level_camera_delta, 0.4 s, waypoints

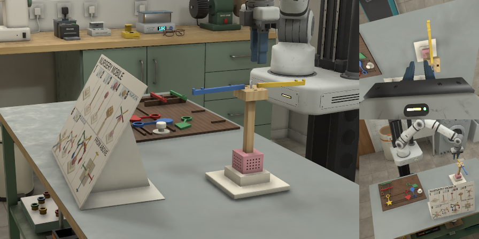R 189 238 1390, 3 100 1, 32 0 -95, 24. Base. Camera 1338, 0 27 96, 100 -1 0

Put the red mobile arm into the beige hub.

R443515641500527500500 B500500500
